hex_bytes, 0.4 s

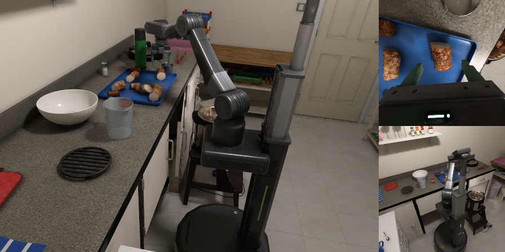R -144 556 1711, 0 100 0, 99 0 15, 89. Base. Camera 1640, 3 50 86, 100 -6 0

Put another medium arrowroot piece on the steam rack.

80480299680080080031B800800800
